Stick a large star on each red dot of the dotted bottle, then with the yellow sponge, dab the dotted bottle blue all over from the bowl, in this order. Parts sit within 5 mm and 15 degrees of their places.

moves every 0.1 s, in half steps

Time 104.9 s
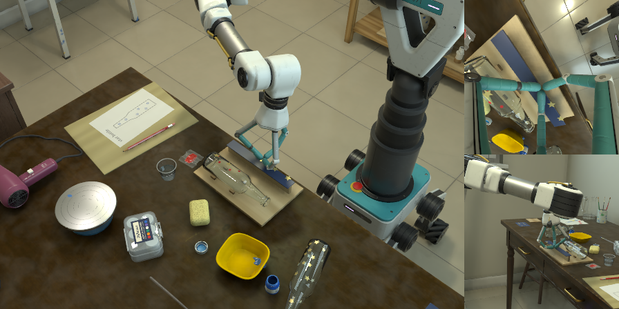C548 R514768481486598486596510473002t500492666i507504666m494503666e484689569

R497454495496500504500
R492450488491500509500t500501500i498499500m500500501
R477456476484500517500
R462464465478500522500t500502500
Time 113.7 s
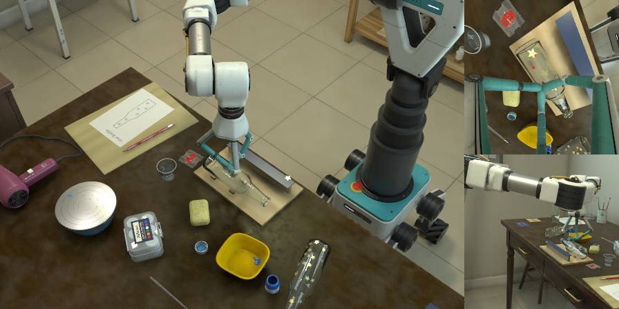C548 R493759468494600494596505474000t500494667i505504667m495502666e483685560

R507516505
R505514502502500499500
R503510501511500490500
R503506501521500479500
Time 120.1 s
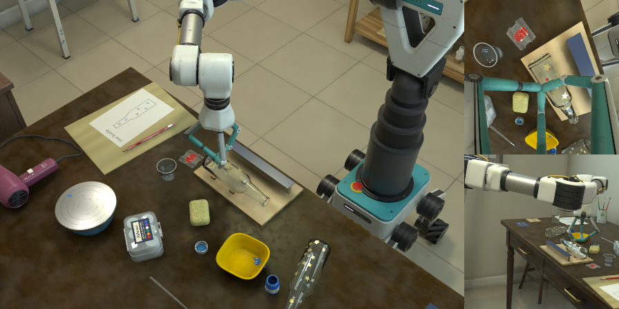C548 R485757473495600494597504474000t500493667i505503668m495502667e483683566

hold
hold
R505496506495500507500i496497497
R510496511490500512500m504498498
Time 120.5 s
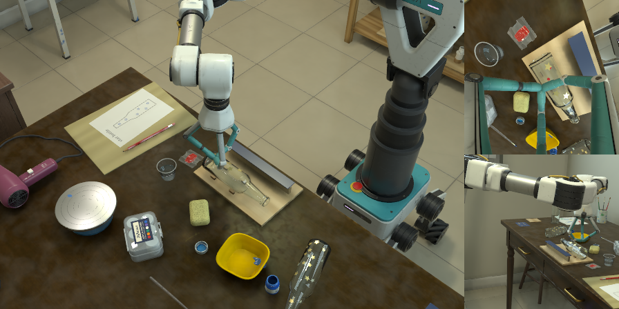C548 R484757473493600493596505474000t500493667i505503668m495502667e483683567

R512502514490500512500t500503498
R513510512
R512514510
R512514510i495497497
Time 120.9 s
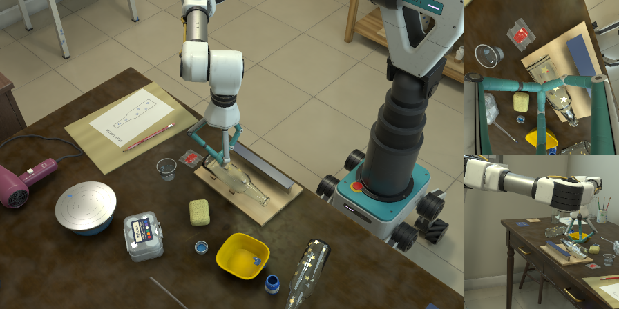C548 R486758475488599489596508474000t500493667i505503668m495502667e483683571

R513512512
R513512512
R510510506
R506510504501500497500
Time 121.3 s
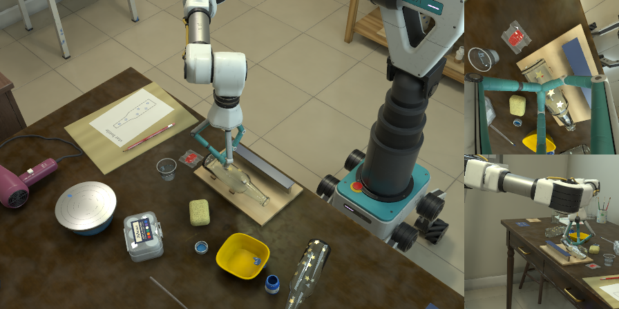C548 R487761476488599489596508474000t500493667i505503668m495502667e483684572

R503506501509500491500
R502504499517500485500
R501502497523500479500
R501502497522500478500
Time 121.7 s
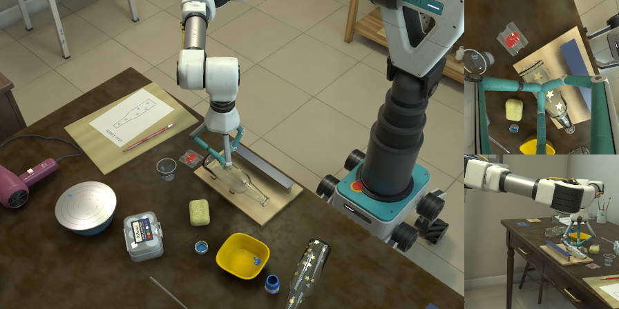C548 R488762477496600497597503474000t500494666i505503667m495502666e483685568

R502500499516500483500t500503499
hold
hold
hold
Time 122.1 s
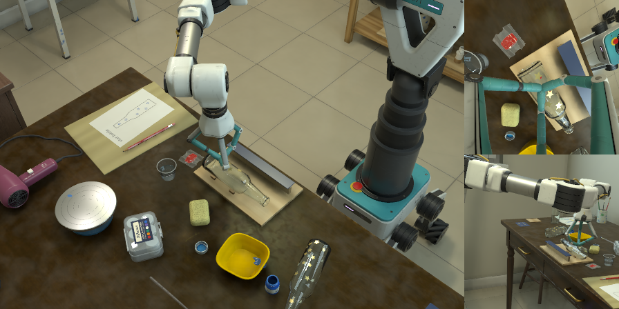C548 R488762477504600504597497474000t500494666i505503667m495502666e483686563

hold
R503498501t500499500i499500498m501501499
R503496501t500492501i506504500m494504501
R502494499t500488501i511506500m489507501
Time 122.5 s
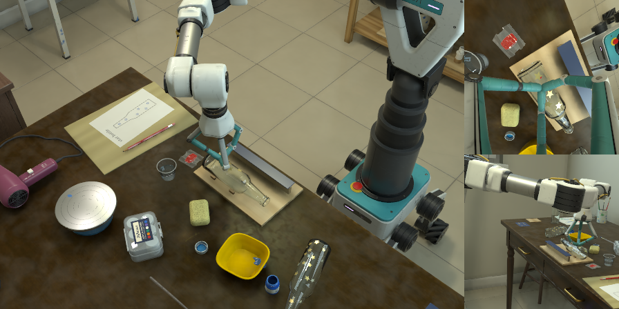C548 R488762477504600504597497474001t500492666i506504667m494503666e483686563

R502486499t500488501i511506500m489507501
R502478499t500492501
R504470498t500498500m498501500
R503464496501502502500
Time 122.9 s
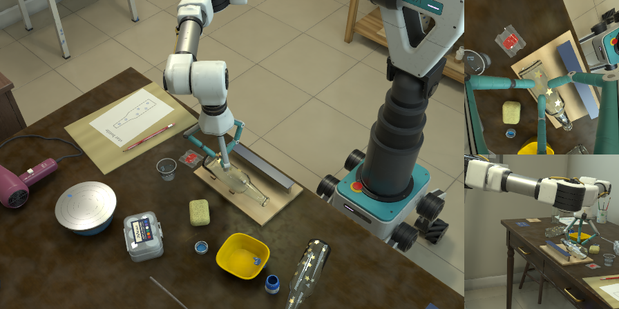C548 R488759477504600504597497474026t500480667i517510667m483510667e483684563

R500456491501510502500t500501500
R496448484501520502500
R490444476498530501500e499474480
R490446471498536501500
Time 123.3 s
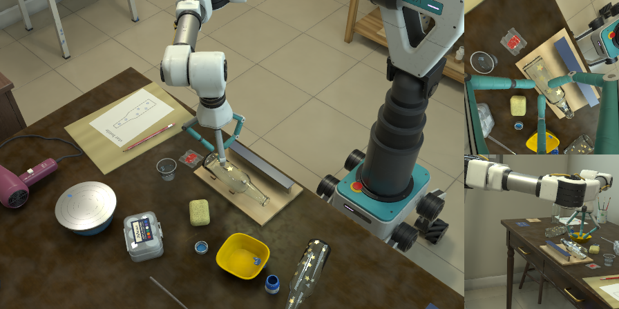C548 R487751475503600504593498465025t500481667i517510667m483509667e483681561

R489450470499538503500
R489452470501538502500
R491460473501532502500
R495470480499524503500
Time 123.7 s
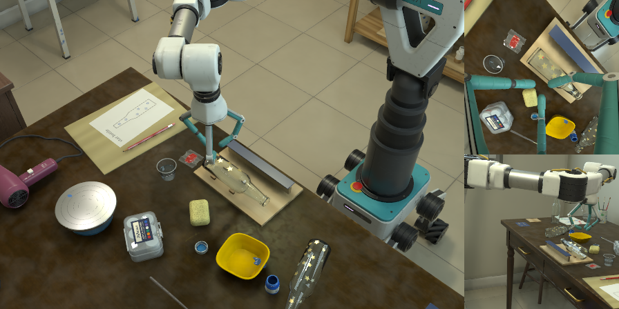C548 R484743469503600503583499445025t500481667i517510667m483509667e483677556

R497482490
hold
R502494499500502500500
hold
